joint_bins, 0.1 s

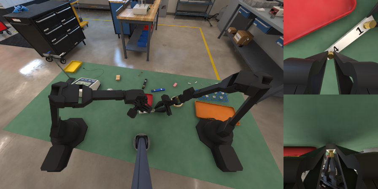R joints 47 16 137 107 42 -149, 224 -101 867, -12 82 -57, -99 -15 -1, 19. L joints 73 33 80 0 68 -143, 208 4 880, 0 1 -100, -58 -81 -1, 11. Head 0 55. Camera -88 0 1508, 57 0 -82, 0 -100 0

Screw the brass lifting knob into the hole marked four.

128 128 128 128 128 128 35 128 128 128 128 128 96 100 128 128
